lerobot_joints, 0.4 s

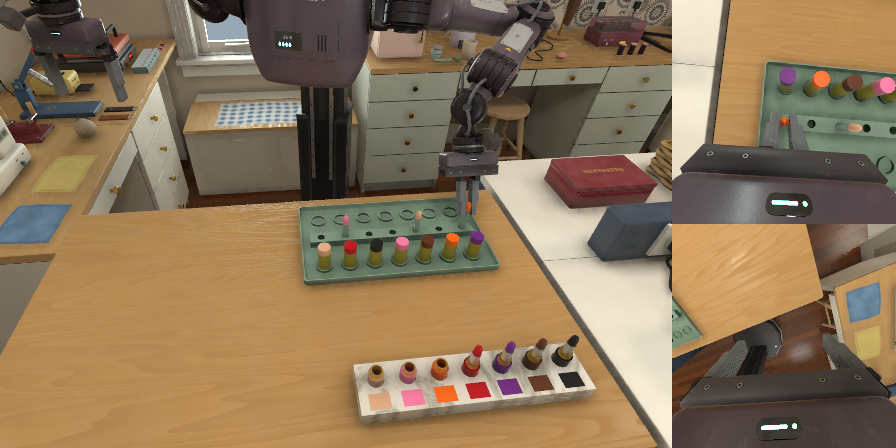R joints -17 140 24 106 -73 45 132, 445 -322 1184, 0 0 -100, 0 -100 0, 110. L joints 111 114 -123 136 -61 -33 -60, 359 404 951, 46 14 -88, 30 -95 0, 12. Torso joints 772. Base. Camera 1072 242 1500, -74 -13 -66, -18 98 1
{"right_j1.pos": -16.6, "right_j2.pos": 140.2, "right_j3.pos": 24.4, "right_j4.pos": 106.2, "right_j5.pos": -72.5, "right_j6.pos": 44.9, "right_j7.pos": 132.1, "right_grip.pos": 100, "left_j1.pos": 111.0, "left_j2.pos": 114.3, "left_j3.pos": -123.2, "left_j4.pos": 136.1, "left_j5.pos": -60.9, "left_j6.pos": -33.0, "left_j7.pos": -59.8, "left_grip.pos": 11, "t1.pos": 771.5, "forward.pos": 0.0, "left.pos": 0.0, "turn_left.pos": 0.0}

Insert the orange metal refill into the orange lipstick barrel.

{"right_j1.pos": -16.8, "right_j2.pos": 140.3, "right_j3.pos": 24.4, "right_j4.pos": 106.0, "right_j5.pos": -72.5, "right_j6.pos": 44.9, "right_j7.pos": 132.1, "right_grip.pos": 100, "left_j1.pos": 113.9, "left_j2.pos": 97.8, "left_j3.pos": -114.7, "left_j4.pos": 130.9, "left_j5.pos": -71.9, "left_j6.pos": -24.9, "left_j7.pos": -43.6, "left_grip.pos": 0, "t1.pos": 771.5, "forward.pos": 0.0, "left.pos": 0.0, "turn_left.pos": 0.0}
